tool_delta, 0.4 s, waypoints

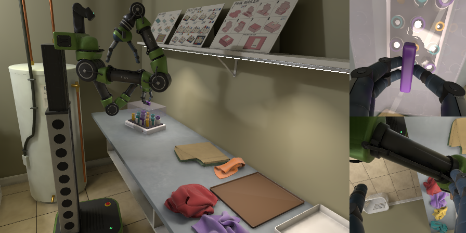R -251 109 1174, 0 100 0, 94 0 34, 126, tips 0 -75 146, 12 74 147, -12 74 147. L -204 500 1839, -3 100 -3, 69 4 72, 12, tips 0 14 145, 12 -15 146, -12 -15 146. Base. Camera 1590, 2 32 95, 100 -5 0

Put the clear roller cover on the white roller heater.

R499500500500500500500 L499500498500500500489t500477488i500520491m500520491 B494547501
